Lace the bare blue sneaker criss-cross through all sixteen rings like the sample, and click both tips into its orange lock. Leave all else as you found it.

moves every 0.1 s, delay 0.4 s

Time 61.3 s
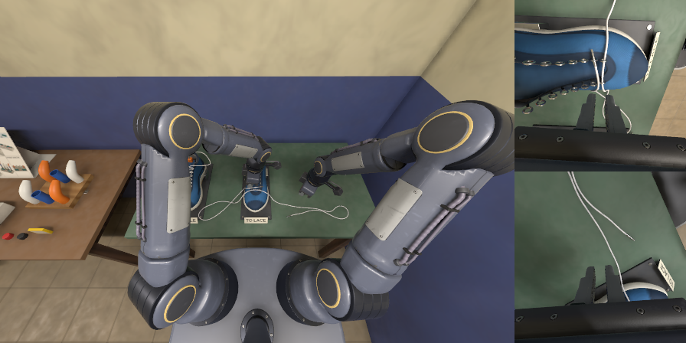C554 R548663341486597519459512409014e576541291 L488659345489599502477500403013e453547305 E500554

R464502508510486499500 L475493495497536497500
R461503505507490499500 L478495497498536498500
R459504503505494499500 L480497497499536500500
R457506501 L482499498500536500500e480505497
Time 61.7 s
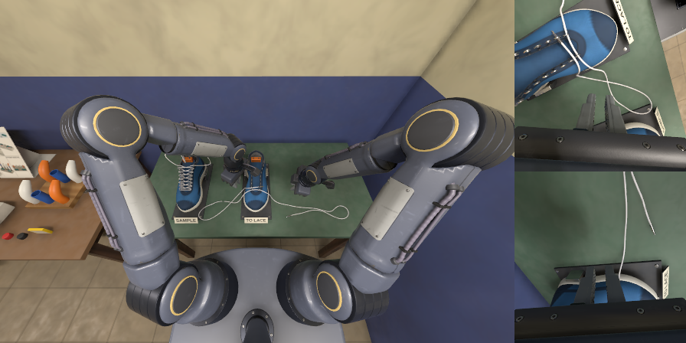C554 R539663346481592534488532406014e568540294 L477654342497600502438500422013e435544299 E500554

R460508500 L484500499500535500500
R466509499500500500500 L485500500500533500500
R479506499 L491499499500522500500
hold
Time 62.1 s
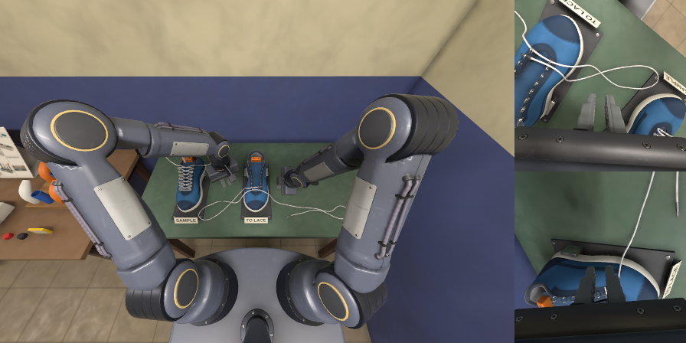C554 R523665349477589540501541409014e547541297 L468653341500600500407500463013e426545296 E500554

hold
hold
hold
hold
